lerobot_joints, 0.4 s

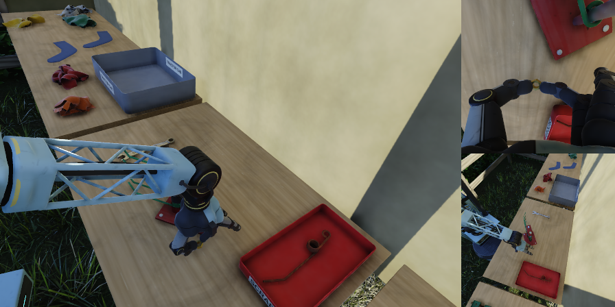R joints 24 17 41 106 -13 58 0, 645 107 48, 5 2 -100, 93 38 5, 11, tips 0 -22 158, 30 110 168, 0 13 159, -30 111 168. Torso joints 200. Base. Camera 534 -294 716, 30 71 -64, 94 -33 9
{"j1.pos": 23.7, "j2.pos": 16.9, "j3.pos": 40.5, "j4.pos": 106.2, "j5.pos": -12.6, "j6.pos": 58.4, "j7.pos": -0.3, "grip.pos": 7, "thumb_x.pos": 0.0, "thumb_y.pos": -21.8, "thumb_z.pos": 158.2, "index_x.pos": 30.3, "index_y.pos": 110.4, "index_z.pos": 168.1, "middle_x.pos": 0.0, "middle_y.pos": 12.8, "middle_z.pos": 158.6, "ring_x.pos": -30.3, "ring_y.pos": 110.5, "ring_z.pos": 168.0, "t1.pos": 199.7, "forward.pos": 0.0, "left.pos": 0.0, "turn_left.pos": 0.0}

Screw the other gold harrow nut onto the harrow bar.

{"j1.pos": 23.2, "j2.pos": 12.5, "j3.pos": 41.5, "j4.pos": 97.3, "j5.pos": -8.6, "j6.pos": 70.5, "j7.pos": -2.5, "grip.pos": 0, "thumb_x.pos": 0.0, "thumb_y.pos": -6.6, "thumb_z.pos": 149.5, "index_x.pos": 30.3, "index_y.pos": 97.7, "index_z.pos": 174.9, "middle_x.pos": 0.0, "middle_y.pos": -7.1, "middle_z.pos": 146.5, "ring_x.pos": -30.3, "ring_y.pos": 97.6, "ring_z.pos": 174.9, "t1.pos": 199.8, "forward.pos": -0.1, "left.pos": 0.0, "turn_left.pos": 0.0}
